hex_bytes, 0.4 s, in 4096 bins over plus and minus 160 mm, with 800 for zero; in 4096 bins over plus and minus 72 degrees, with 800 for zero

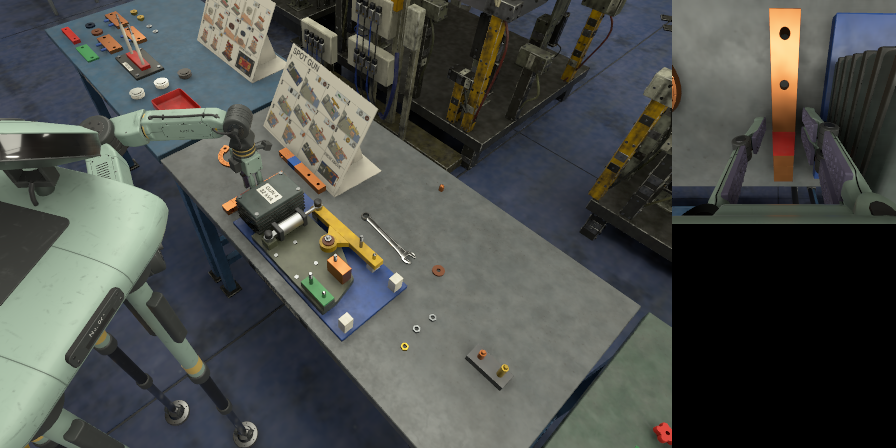R -251 967 901, 0 100 -1, 66 -1 -75, 46. Base. Camera 1005, 0 79 62, 100 0 0

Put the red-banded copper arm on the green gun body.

80A8008C58008008009E5800800800
